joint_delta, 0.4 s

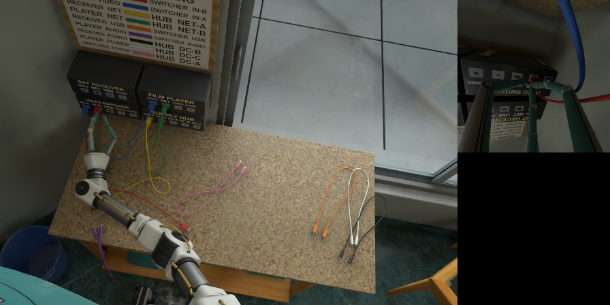R joints 39 -22 -68 49 107 52 -151, 709 332 180, 97 22 9, -24 93 30, 11, tips 0 -22 200, 2 2 198, -11 3 202. Torso joints 454. Base. Camera 25 -122 1419, 45 -3 -89, 11 -99 8

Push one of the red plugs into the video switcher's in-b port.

R502498500496496501504504i500508500m504500498 B500500500
